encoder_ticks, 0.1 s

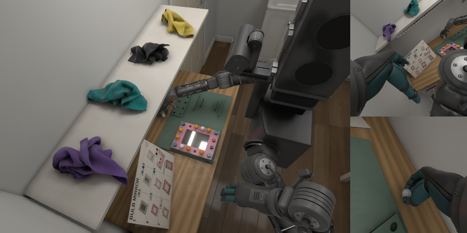R joints 44 20 -52 62 44 -52 -5, 654 -131 39, -3 -11 -99, 82 56 -9, 22, tips 15 28 124, 24 64 125, 6 64 125, -10 42 57. L joints 112 134 -24 138 142 -114 23, 71 374 574, 0 0 -100, -100 0 0, 96, tips 15 12 123, 21 -106 124, 4 -106 125, -13 -107 122. Torso joints 661. Base. Camera 159 537 1250, 28 -47 -84, -93 -36 -11
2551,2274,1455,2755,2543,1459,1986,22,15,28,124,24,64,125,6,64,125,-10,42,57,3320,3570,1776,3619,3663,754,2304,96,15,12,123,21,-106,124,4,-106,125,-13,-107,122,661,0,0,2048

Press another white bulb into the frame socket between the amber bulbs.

2558,2297,1460,2733,2750,1465,1687,7,16,41,121,23,58,124,6,58,123,-10,42,57,3319,3569,1776,3619,3663,754,2304,96,15,12,123,21,-106,124,4,-106,125,-13,-107,122,661,0,0,2048
